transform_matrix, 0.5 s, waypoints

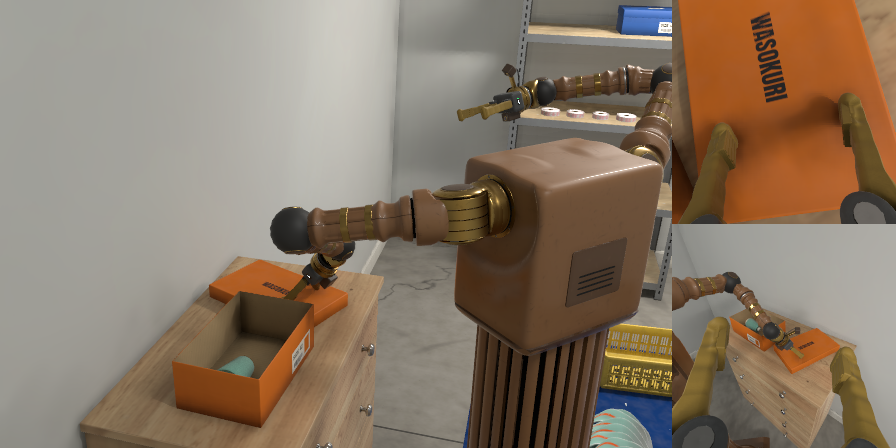R 414 -80 1439, 10 98 -19, 95 -15 -28, 100. L 506 358 1000, 53 23 -81, 40 -92 0, 100. Camera -924 1060 1882, 80 -45 -40, -49 -87 1
right matrix: 0.306 0.947 0.100 0.414 0.149 -0.151 0.977 -0.080 0.940 -0.284 -0.187 1.439; gripper: 0.100
left matrix: 0.744 0.403 0.533 0.506 0.327 -0.915 0.235 0.358 0.583 0.000 -0.813 1.000; gripper: 0.100

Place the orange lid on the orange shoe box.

right matrix: 0.307 0.947 0.100 0.415 0.149 -0.151 0.977 -0.080 0.940 -0.285 -0.187 1.439
left matrix: 0.728 0.452 0.515 0.511 0.369 -0.892 0.261 0.283 0.577 0.000 -0.817 0.994
